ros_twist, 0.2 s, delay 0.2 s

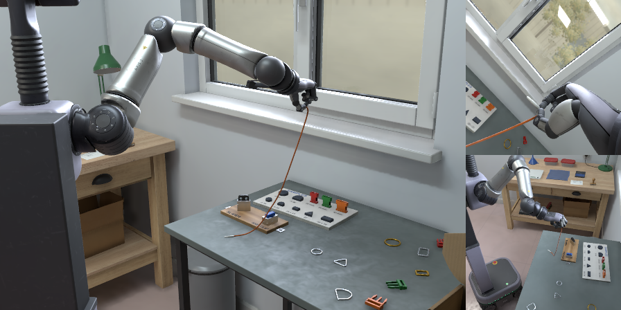R 265 -639 418, 31 -26 -92, 66 -63 40, 0, tips 14 33 91, 16 44 92, 5 38 53, -9 36 47. Base. Camera -1131 -513 742, 95 5 -31, 4 -100 -2

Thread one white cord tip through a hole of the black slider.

twist: {linear: {x: -0.115, y: 0.046, z: 0.199}, angular: {x: -0.10, y: -0.13, z: 0.15}}
gripper: {position: 0.001}
thumb: {thumb_x: 0.000, thumb_y: 0.000, thumb_z: -0.005}
index: {index_x: -0.001, index_y: -0.005, index_z: -0.005}
middle: {middle_x: 0.000, middle_y: 0.000, middle_z: -0.006}
ring: {ring_x: 0.000, ring_y: 0.000, ring_z: 0.000}
cmd_vel: {linear: {x: 0.000, y: 0.000}, angular: {z: 0.00}}
